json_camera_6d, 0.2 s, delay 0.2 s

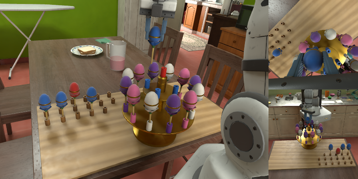R 71 -184 689, -6 81 58, 98 16 -13, 40. Base. Camera 535, 7 -87 -49
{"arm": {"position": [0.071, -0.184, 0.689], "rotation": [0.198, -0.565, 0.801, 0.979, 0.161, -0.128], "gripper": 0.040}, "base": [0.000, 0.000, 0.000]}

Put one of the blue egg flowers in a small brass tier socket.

{"arm": {"position": [0.111, -0.162, 0.641], "rotation": [0.198, -0.562, 0.803, 0.979, 0.157, -0.131], "gripper": 0.035}, "base": [0.000, 0.000, 0.000]}
